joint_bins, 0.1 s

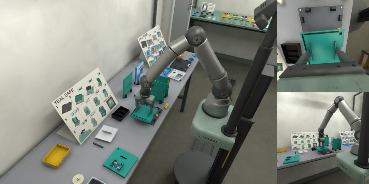R joints -23 29 4 117 -3 34 116, 444 195 85, 0 0 -100, -100 -4 0, 87. Torso joints 522. Camera 50 1105 989, 35 -71 -61, -89 -46 3

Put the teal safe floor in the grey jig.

135 127 127 132 129 124 122 179 128
